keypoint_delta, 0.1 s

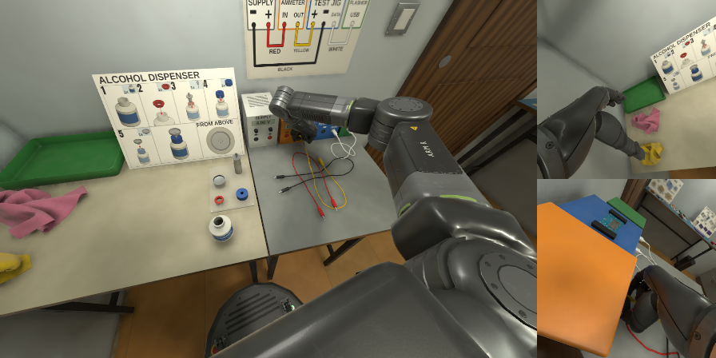R 149 477 570, -2 99 10, 98 0 18, 0, tips 18 37 105, 19 56 107, 7 45 63, -10 42 56, -22 42 51. L -524 33 162, 0 100 0, 40 0 -92, 96, tips 15 12 123, 21 -106 124, 4 -106 125, -13 -107 122, -28 -104 102. Base. Head -24 48. Camera 512, 3 79 61, 100 -3 0

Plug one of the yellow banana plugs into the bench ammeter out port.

R499500502501500501501500501t503519488i505480486m500500500r500499501l500500500 L500500500 B500500500
